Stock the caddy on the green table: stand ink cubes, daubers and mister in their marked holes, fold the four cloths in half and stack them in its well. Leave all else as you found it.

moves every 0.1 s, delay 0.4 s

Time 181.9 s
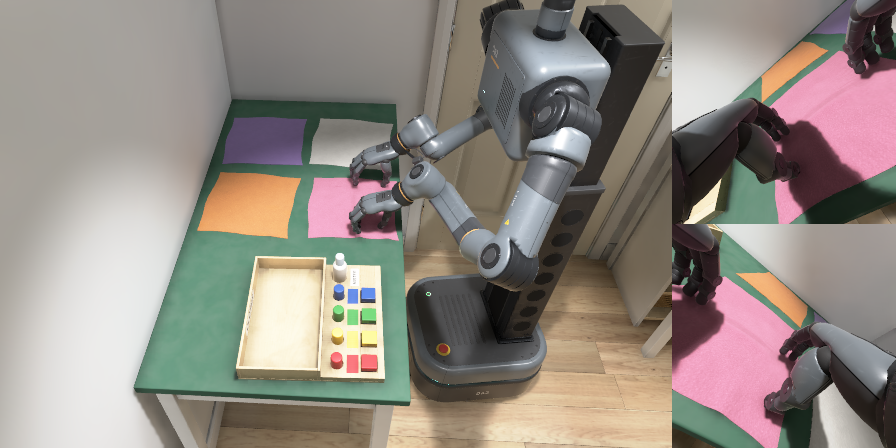C546 R532757539485599500401485504066t517504624i527586625m506587625r484587621e639714588 L529756496486599501599514496045t517484624i526423624m506423624r485423621e590697410

R499496500500500499500m500496500r500497500 L498496499t499500500
R498496500500500498500t500504500i500496500m500495500r500496500 L499496500500501499500t500494500
R497496500t500504500i500496500r500496500 L498496500t500498500
R495498500501500498500t500504500m500497500r500496500 L494497500499500499500t501495499r500501500
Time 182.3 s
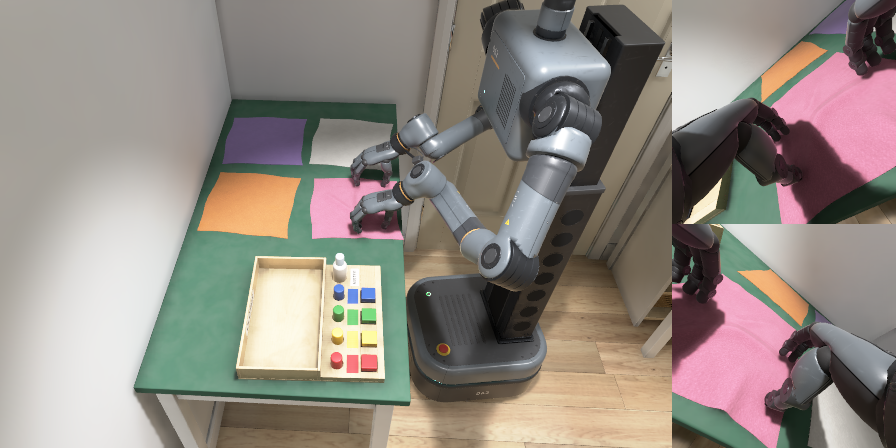C546 R532757540487599500401487504060t517507624i527583625m506584625r484584621e638715588 L530756496486599501599514496053t517492624i526423624m506423624r485422621e590697410

R491499501500500496500t500504500i500497500m500498500 L491499501499500497500t500498499
R487500501500500496500t500504500m500498500r500498500 L487500501500500496500t501490499i500505500m500502500
R486501501500500496500i500498500r500498500 L485501500500500496500t500497500i500502500r500501500
R485501500500500496500t501510498i500494499m500496499 L485501501500500496500t500497500m500501500r500502500
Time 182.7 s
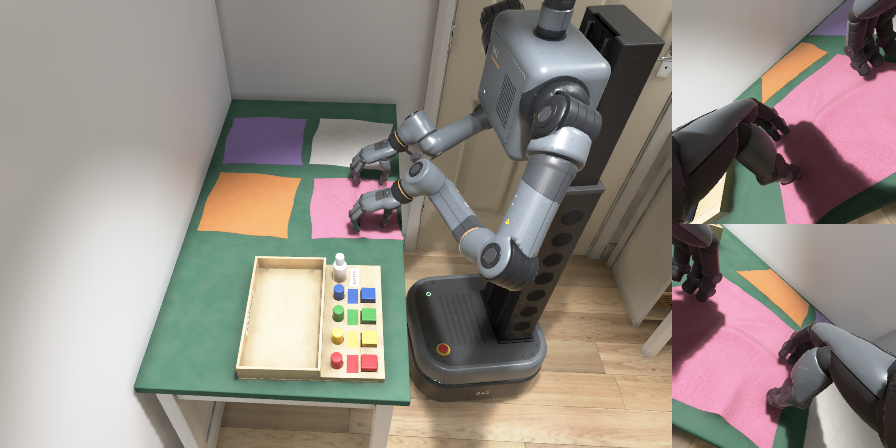C546 R531755539489599501401489504050t517512624i526579625m506579625r485579621e637715587 L529754496487599500599513495050t516489624i526423624m506423624r485422621e590696410

R485501500500500496500t500502500i500499500m500499500 L486501501500500496500t500491500i500504500m500503500
R488501501500500497500t500505500i500497500m500498500 L488501500500500497500t500499500i500501500m500500501e490496504
R491501501500500497500t499497501i500502501m500500501 L490500500500500498500t500495500i500503500m500502500e491496503
R495501500t500498500i500501500 L495500500t500503500i500498500m500499500
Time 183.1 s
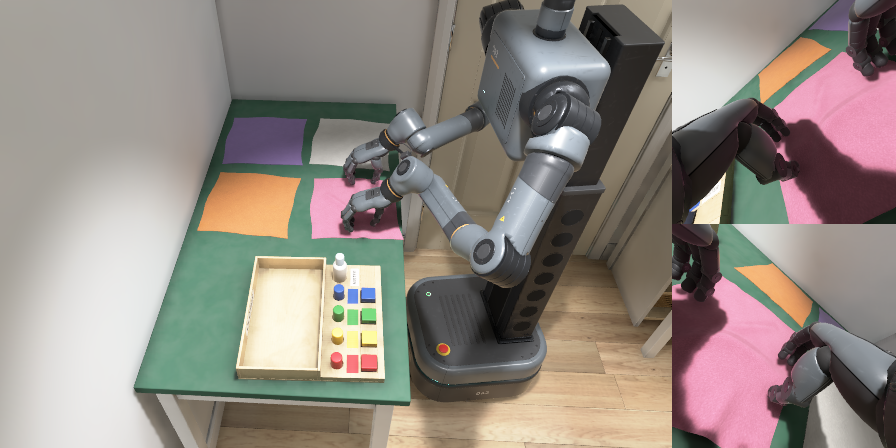C546 R526755540496600501400495504043t517516624i526576625m506576625r485576621e630718586 L523754496493600500600507495042t517483623i526425624m506424624r485423621e586695411

Rm500501500 L498500501
R500499500 Lm500499500
hold
hold
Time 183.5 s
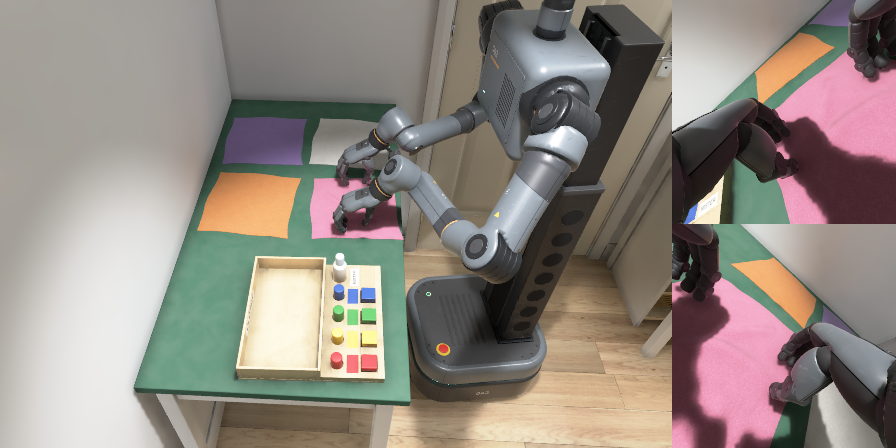C546 R521756540501600501400501504038t517520624i526574625m506575625r485576621e623719584 L518754497497600500600503495036t517479623i526428624m506426625r485425621e582694413

R500502500 L500501500500500499500
R499504500 L500503500
R499505500 L499504500
R499504500499501500500 L499505500500499499500
